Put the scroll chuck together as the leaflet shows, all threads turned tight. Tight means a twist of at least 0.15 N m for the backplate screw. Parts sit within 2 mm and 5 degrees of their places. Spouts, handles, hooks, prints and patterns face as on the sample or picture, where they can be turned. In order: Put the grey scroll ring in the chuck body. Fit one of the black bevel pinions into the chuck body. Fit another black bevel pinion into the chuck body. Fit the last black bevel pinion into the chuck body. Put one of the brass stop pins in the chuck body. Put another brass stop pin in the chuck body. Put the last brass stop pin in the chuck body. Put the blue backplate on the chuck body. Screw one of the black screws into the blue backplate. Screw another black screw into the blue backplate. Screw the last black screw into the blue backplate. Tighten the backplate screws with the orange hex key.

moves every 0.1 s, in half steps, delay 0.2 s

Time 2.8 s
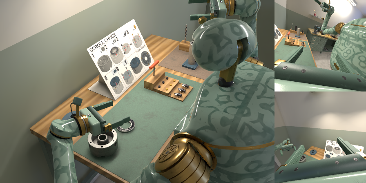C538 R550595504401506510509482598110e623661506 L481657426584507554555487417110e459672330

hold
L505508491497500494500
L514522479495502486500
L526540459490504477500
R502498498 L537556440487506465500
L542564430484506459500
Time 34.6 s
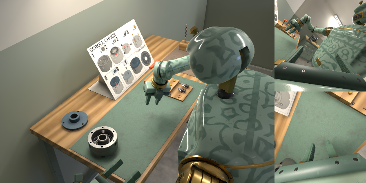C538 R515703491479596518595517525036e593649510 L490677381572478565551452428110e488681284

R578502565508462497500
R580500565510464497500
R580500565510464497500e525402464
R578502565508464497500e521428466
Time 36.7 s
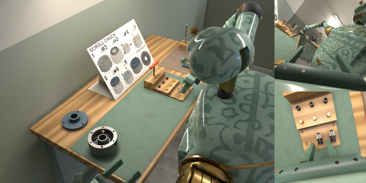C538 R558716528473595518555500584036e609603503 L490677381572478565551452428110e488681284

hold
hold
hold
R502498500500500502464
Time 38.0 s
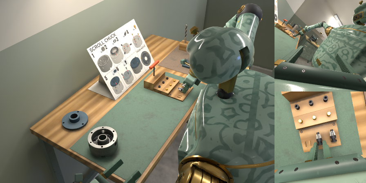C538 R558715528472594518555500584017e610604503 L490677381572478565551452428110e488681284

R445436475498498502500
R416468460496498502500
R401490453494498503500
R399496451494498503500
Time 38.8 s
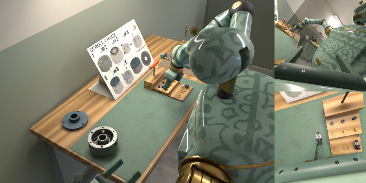C538 R529700513471595513552504585017e602602505 L490677381572478565551452428110e488681284

R453494470498498504500e507604515
R457496472e518668504
R448498465498500502500e493710489
R431496444496498502500e446680485
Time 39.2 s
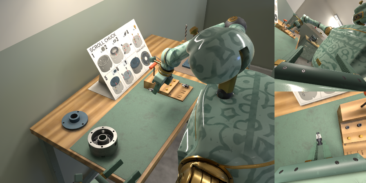C538 R517700506470595511551507585017e601620510 L490677380572478565551452428110e488681284

R421492423496496502500
R423492411498496502500
R433492404498496504500
R445494401496496504500
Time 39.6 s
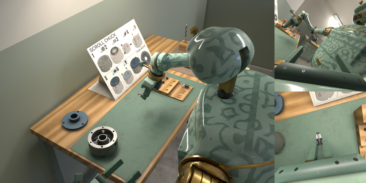C538 R503699493468594508551510586017e593656508 L490677381572478565551452428110e488681284

R456494396494496503500
R464494393494496503500
R470494390496496502500e419534467
R475494388496498502500e420532463
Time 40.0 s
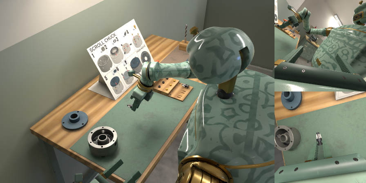C538 R492698472466594504548513587017e573668504 L490677381572478565551452428110e488681284

R479494387494498503500e420524459
R482494389494496503500e420518457
R482502391496496502500e423520451
R480514393496498504500e434526442
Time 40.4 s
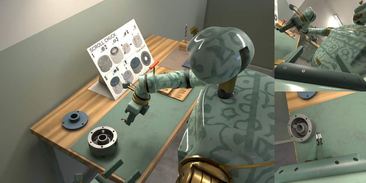C538 R487697448465593501546517587017e556674496 L490677381572478565551452428110e488681284

R484536415e466540441
R493566450496498502500
R500572480
R502550496
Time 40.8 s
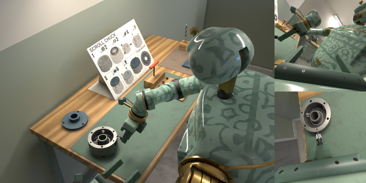C538 R483702429463593499545519587017e543679484 L490677380572478565551452428110e488681284

R502524500
hold
hold
R500498502
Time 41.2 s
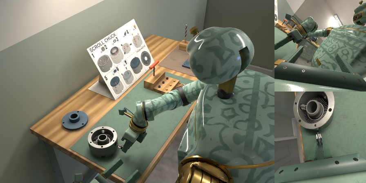C538 R483712427463593497544520588017e548686480 L490677381572478565551452428110e488681284

hold
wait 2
R495500507502500500500
R487498513502500502500
R479498516
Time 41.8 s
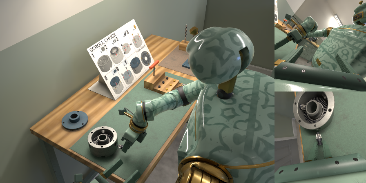C538 R483712427463593497544520588017e548686480 L490677381572478565551452428110e488681283

R477498516
R479498512
R481500510
R483500508
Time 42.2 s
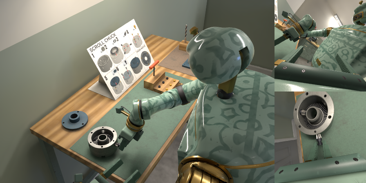C538 R479712431462593498544520588017e547685481 L490677381572478565551452428110e488681284

R485500507
R491500507
hold
R500500502502500500500
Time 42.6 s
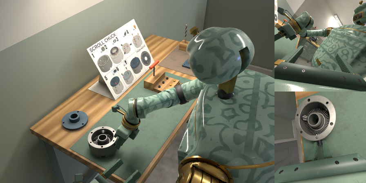C538 R475712432462592498544520588017e546684481 L490677380572478565551452428110e488681283

hold
hold
R502500502500500500510
R502500502500500500508
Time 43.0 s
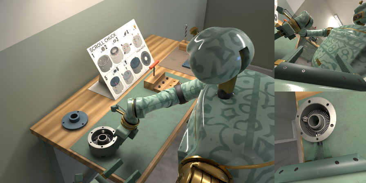C538 R475712432462592499544519588017e545684481 L490677380572478565551452428110e488681283

hold
hold
R502498498
R506498495
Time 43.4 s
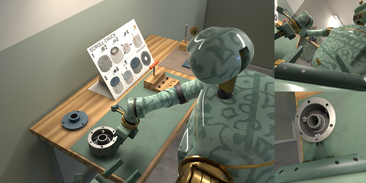C538 R475712433462592499544519588025e546684481 L490677381572478565551452428110e488681284

R513498493
R517500492500502498500
R515498493e506506495
R510498495
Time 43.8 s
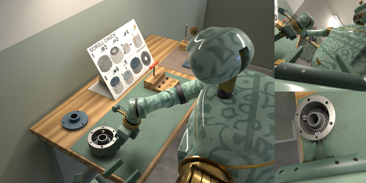C538 R477712432462592499544519588025e546684481 L490677381572478565551452428110e488681284

hold
hold
R500500500500500500484
hold
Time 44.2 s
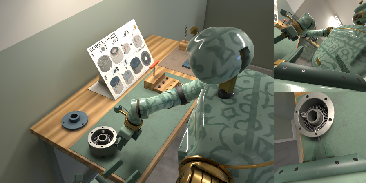C538 R478711431463593499544519588025e547685480 L490677381572478565551452428110e488681284

hold
hold
R500500500
R494500503
R488500505
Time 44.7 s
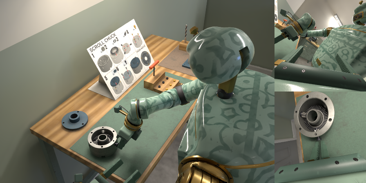C538 R478712431463593499544519588008e547685480 L490677381572478565551452428110e488681284

R487498507
R487498507
R488498505
R492500505
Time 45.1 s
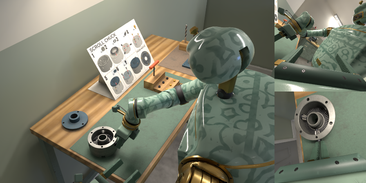C538 R476712432463593499545519588008e546684480 L490677381572478565551452428110e488681284

R496500502
hold
hold
R506482497
